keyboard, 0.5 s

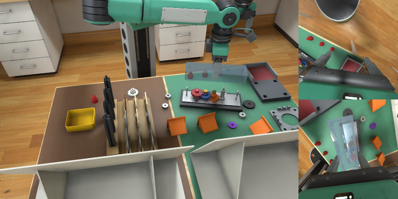R 212 535 717, 0 100 0, -17 0 -98, 57. L 339 520 945, 0 100 0, 90 0 43, 110. Camera 673, -3 68 73, 100 5 0

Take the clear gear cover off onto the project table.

R> d15 f70 w50 x10
